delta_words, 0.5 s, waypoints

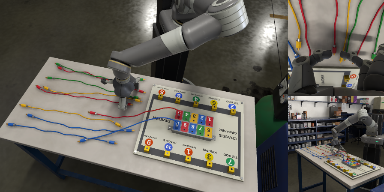R -87 881 580, 1 100 5, 21 -5 98, 22, tips 0 -24 158, 30 125 157, 0 21 160, -30 125 157. Base. Camera 919, 0 83 56, 100 0 0

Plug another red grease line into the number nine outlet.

R right 2 down 31 near 3t500499500i500500500m500500500r500499500
